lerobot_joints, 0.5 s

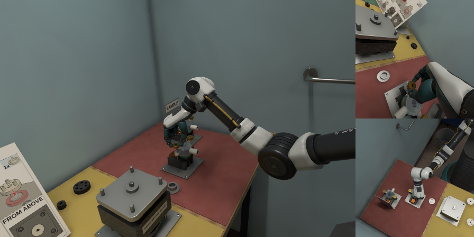R joints 51 16 79 36 -95 -31, 635 -285 132, 1 0 -100, 82 57 0, 11, tips 15 28 124, 16 64 126, 7 45 64, -10 43 57, -22 42 52. Torso joints 285. Base. Camera 232 261 526, 53 -75 -40, -83 -55 -7
{"j1.pos": 51.1, "j2.pos": 16.0, "j3.pos": 79.2, "j4.pos": 35.5, "j5.pos": -94.5, "j6.pos": -30.8, "grip.pos": 11, "thumb_x.pos": 14.9, "thumb_y.pos": 28.1, "thumb_z.pos": 124.3, "index_x.pos": 15.5, "index_y.pos": 63.5, "index_z.pos": 125.6, "middle_x.pos": 6.6, "middle_y.pos": 44.6, "middle_z.pos": 63.8, "ring_x.pos": -9.9, "ring_y.pos": 42.8, "ring_z.pos": 56.8, "little_x.pos": -21.5, "little_y.pos": 41.6, "little_z.pos": 51.6, "t1.pos": 284.7, "forward.pos": 0.0, "left.pos": 0.0, "turn_left.pos": 0.0}

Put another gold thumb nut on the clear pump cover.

{"j1.pos": 49.9, "j2.pos": 15.8, "j3.pos": 78.3, "j4.pos": 35.3, "j5.pos": -92.6, "j6.pos": -31.7, "grip.pos": 0, "thumb_x.pos": 16.7, "thumb_y.pos": 34.4, "thumb_z.pos": 122.4, "index_x.pos": 16.3, "index_y.pos": 57.4, "index_z.pos": 124.2, "middle_x.pos": 6.6, "middle_y.pos": 44.7, "middle_z.pos": 64.0, "ring_x.pos": -10.0, "ring_y.pos": 42.8, "ring_z.pos": 56.7, "little_x.pos": -21.5, "little_y.pos": 41.9, "little_z.pos": 51.5, "t1.pos": 284.7, "forward.pos": -0.1, "left.pos": -0.1, "turn_left.pos": 0.0}
